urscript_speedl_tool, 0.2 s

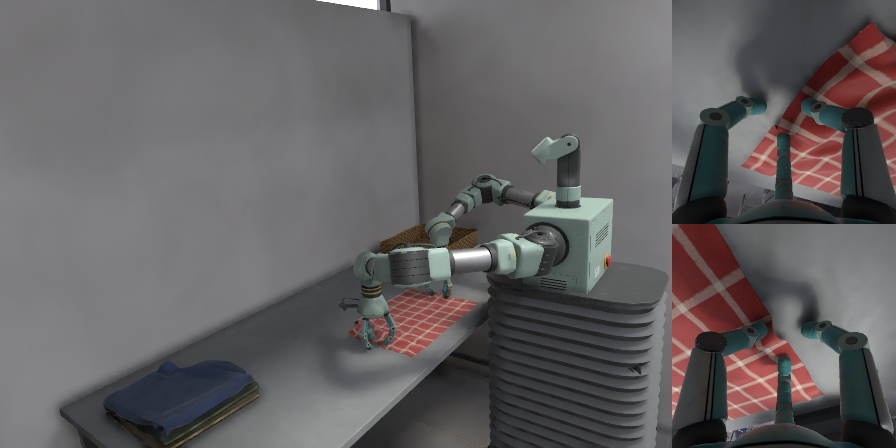R 328 697 1683, 0 100 0, 99 0 -16, 47, tips 0 -30 146, 26 15 147, -28 17 146. L 60 697 1346, 0 100 0, -37 0 93, 47, tips 0 31 146, 27 -16 147, -27 -16 146. Base. Camera 1492, -2 24 97, 100 8 0

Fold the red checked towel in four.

speedl(in_tool([-0.004, -0.002, 0.000, 0.00, 0.00, 0.00]), a=5) # right
rq_move(185) # right
set_thumb([0.000, 0.015, 0.000]) # right
set_index([-0.010, -0.010, 0.000]) # right
set_middle([0.011, -0.004, 0.001]) # right
speedl(in_tool([-0.009, 0.002, 0.000, 0.00, 0.00, 0.00]), a=5) # left
rq_move(185) # left
set_thumb([0.000, -0.016, -0.001]) # left
set_index([-0.011, 0.005, 0.000]) # left
set_middle([0.006, 0.001, -0.001]) # left
set_base([0.000, 0.000, 0.00])
